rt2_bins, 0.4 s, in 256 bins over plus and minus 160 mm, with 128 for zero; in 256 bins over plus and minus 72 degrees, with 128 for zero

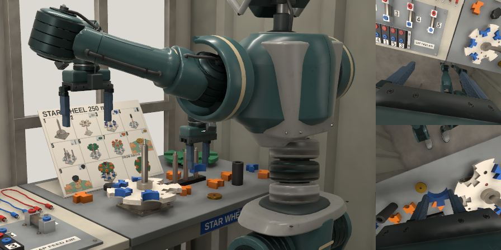R 384 -98 125, 0 -1 -100, 11 99 -1, 47. L 378 300 310, 0 0 -100, 1 -100 -1, 110. Base. Camera -675 995 527, 70 -69 -18, -70 -71 1

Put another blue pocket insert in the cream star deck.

0 134 195 112 128 128 181 172 128 128 128 128 128 128 0 128 128 128
